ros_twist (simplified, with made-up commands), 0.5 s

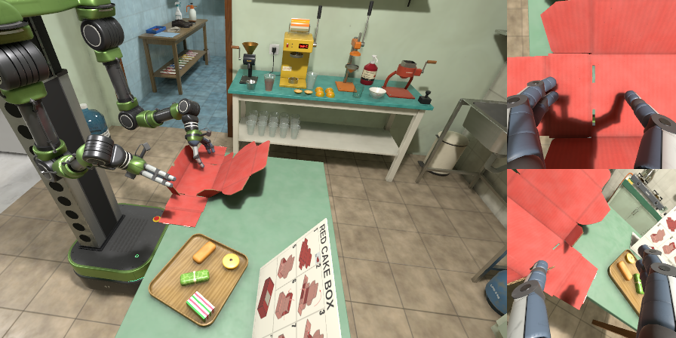R 478 -235 930, 86 10 -51, 42 -71 56, 126, tips 0 -75 146, 12 74 147, -12 74 147. L 524 72 816, 40 -1 -91, -11 -99 -3, 99, tips 0 58 146, 12 -58 146, -12 -57 147. Base. Camera 831 -905 1534, -7 79 -61, 99 12 4

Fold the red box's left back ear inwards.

right_twist: {linear: {x: -0.066, y: 0.114, z: -0.049}, angular: {x: 0.87, y: 1.00, z: -0.91}}
right_gripper: {position: 0.126}
right_thumb: {thumb_x: 0.000, thumb_y: 0.000, thumb_z: 0.000}
right_index: {index_x: 0.000, index_y: 0.000, index_z: 0.000}
right_middle: {middle_x: 0.000, middle_y: 0.000, middle_z: 0.000}
left_twist: {linear: {x: -0.001, y: 0.003, z: -0.028}, angular: {x: 0.01, y: 0.00, z: 0.00}}
left_gripper: {position: 0.101}
left_thumb: {thumb_x: 0.000, thumb_y: 0.000, thumb_z: 0.000}
left_index: {index_x: 0.000, index_y: 0.000, index_z: 0.000}
left_middle: {middle_x: 0.000, middle_y: 0.000, middle_z: 0.000}
cmd_vel: {linear: {x: 0.000, y: 0.000}, angular: {z: 0.000}}
